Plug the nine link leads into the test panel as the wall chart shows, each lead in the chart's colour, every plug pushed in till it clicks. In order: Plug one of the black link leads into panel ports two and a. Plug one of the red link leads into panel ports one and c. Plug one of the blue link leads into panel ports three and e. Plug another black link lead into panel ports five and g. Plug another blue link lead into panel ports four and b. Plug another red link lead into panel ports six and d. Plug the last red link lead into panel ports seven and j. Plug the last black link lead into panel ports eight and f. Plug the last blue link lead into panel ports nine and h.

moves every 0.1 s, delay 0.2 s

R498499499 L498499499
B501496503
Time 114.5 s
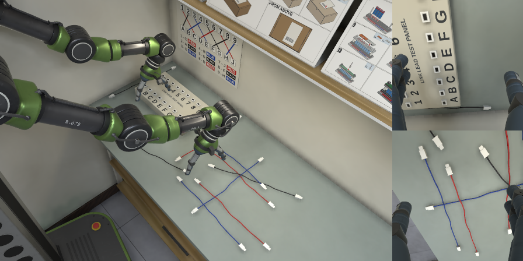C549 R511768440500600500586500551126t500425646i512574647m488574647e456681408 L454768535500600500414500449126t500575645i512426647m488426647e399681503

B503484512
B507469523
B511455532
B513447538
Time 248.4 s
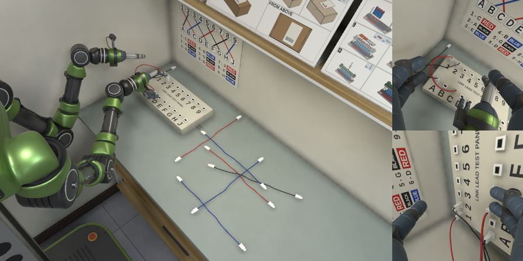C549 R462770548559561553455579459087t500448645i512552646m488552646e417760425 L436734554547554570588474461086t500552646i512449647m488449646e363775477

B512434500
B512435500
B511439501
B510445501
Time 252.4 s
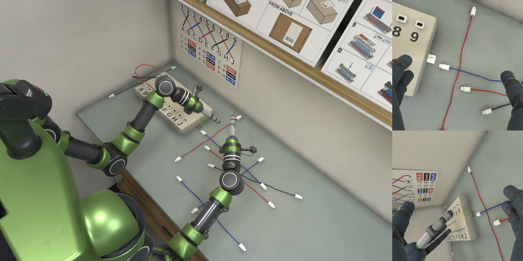C549 R541763467515542589517588455122t500430645i512569646m488569646e478779349 L510770502540587528577485438122t500570646i512431647m488431646e421770445

R532530472467484488500 L518526491489508511500
R530531476465485491500 L516524492489507511500
R526531480464486495500 L514523493489506512500
R523531483463487498500 L512521494489505512500
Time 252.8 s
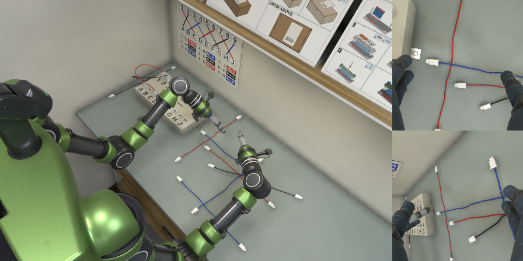C549 R552772457509567573540565436122t500430645i512569646m488569646e489775353 L517779498530594513572486432122t500570646i512431647m488431646e428764449

R518531487463488502500 L508520495489504511500
R513530491463489505500 L505519496489504510500
R507526494467491507500 L502516497491503509500
R502520496473492508500 L501512498493502508500
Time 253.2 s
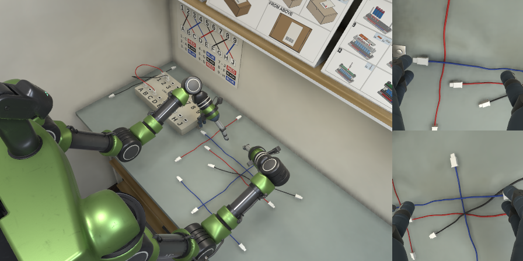C549 R560784451502591542552535422122t500430645i512569646m488569646e502766362 L521787496518598500570487430122t500570646i512431647m488431646e435758454

R499512497482495506500 L500507498496501505500
R498506498490497503500
R499501498
hold
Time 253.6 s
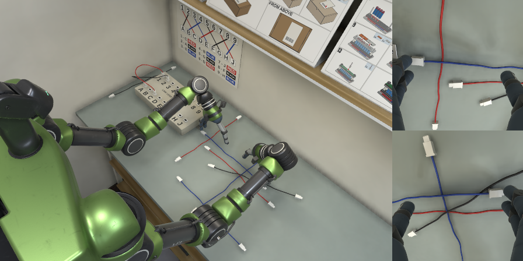C549 R561791449492599513557516419122t500430645i512569646m488569646e510755372 L521791496510599491570487430122t500570646i512431647m488431646e439753457

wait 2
L499500500
hold
R498499500 L498500501
R498499501 L498500501
hold
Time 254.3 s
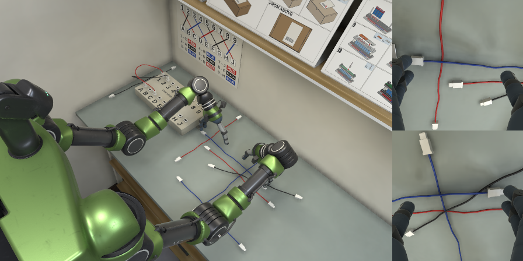C549 R561791449492599511558514419122t500430645i512569646m488569646e511754373 L521791496509599491570487429122t500570646i512431647m488431646e439752457

hold
hold
R493503504500498500500 L502505493499502500500
R489507507500496500500 L505509489498504500500
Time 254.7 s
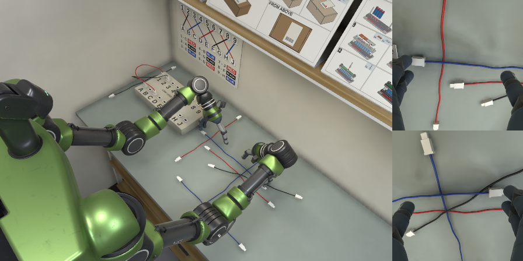C549 R561791450492599511558514419122t500430645i512569646m488569646e511754373 L521791496510599491570487429122t500570646i512431647m488431646e439752457

R488509508 L505512488
R493509504 L503510493
R497507501 L501508496
R499506499 L500506498
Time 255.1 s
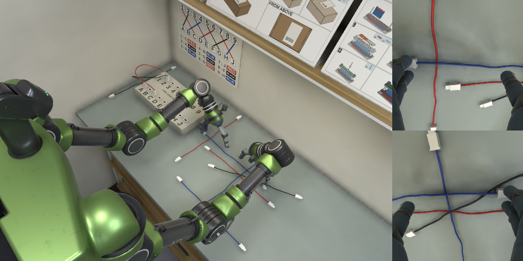C549 R558793452491599511560514421122t500430645i512569646m488569646e510754374 L522794493509599489567486427122t500570646i512431647m488431646e440752457

R499504499 L500504499
R499504499 L499503499
L499502499
L499502499
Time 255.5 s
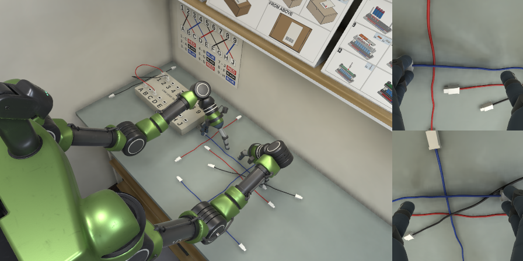C549 R558796452491599511560514421122t500430645i512569646m488569646e510754374 L523796493509599489567486427122t500570646i512431647m488431646e440752456

hold
hold
hold
R499502499 L499502499m500501501
R498503499m500499501 L499503499
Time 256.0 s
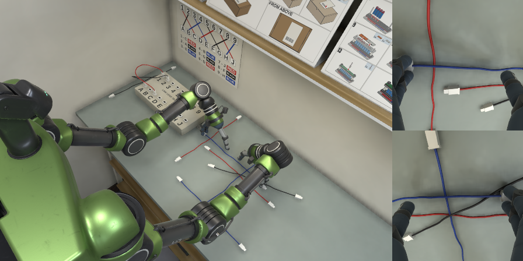C549 R558796452492599511560513421122t500430645i512569646m488570646e509754374 L523797493509599490567486427123t500570646i512431647m488430646e440752456

R495503496
R492502494
R492502494
Rm500499500 Lm500502501
R497500498
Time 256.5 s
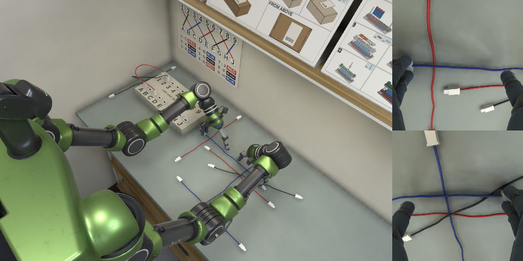C549 R557797451492599511560513421122t500430645i512569646m488569647e509756374 L523797493509599490567487427123t500570646i512430646m488430647e440752456

hold
Lm500503501
hold
R500499500 L499501499i500501501
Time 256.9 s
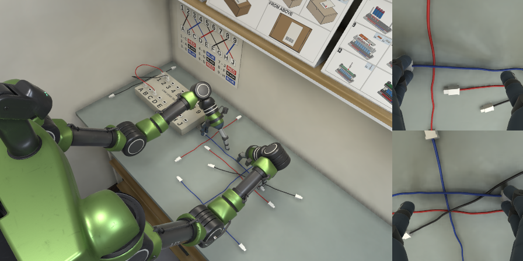C549 R556797450492599511560514421122t500430645i512569646m488569647e508757373 L523797493508599490567487427123t500570646i512430646m488430647e440752456

R503492502 L499494499m500503500
R507485504 L498487500i500502501
R506481499 L496482504m500503500
R503482492 L493481508i500501500m500499500
R500488489 L493485507i500499500
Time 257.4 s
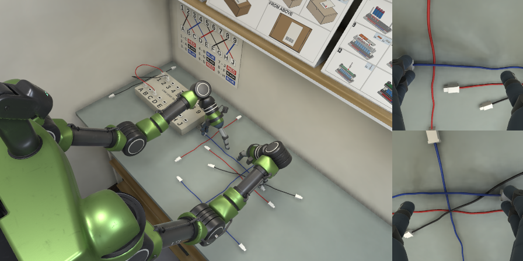C549 R557794451491599511560514421122t500430645i512569646m488569647e508756373 L523795493509599489567486427121t500570646i512431647m488433647e440752456

Li500499499m500498500
L498496501
hold
hold
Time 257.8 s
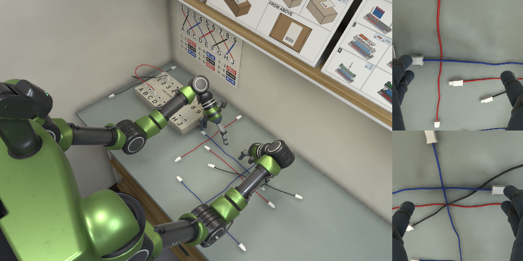C549 R557791448491599511560514421122t500430645i512569646m488569647e509756372 L521791495509599489567486427122t500570646i512431647m488431647e439752458

hold
hold
hold
L499498498
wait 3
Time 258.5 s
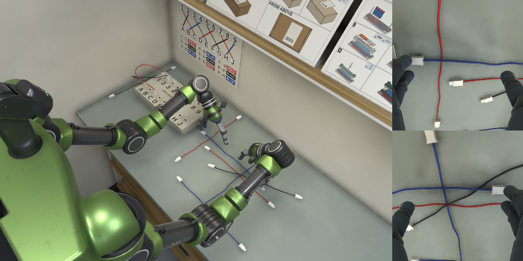C549 R558791449491599511560514421122t500430645i512569646m488569647e509756372 L521791495509599489567486427122t500570646i512431646m488431647e439751458

R498503505500503500500 L502506495
R497507509500506500500 L505511492501500499500
R497509509 L505513492
R498507505 L503509495
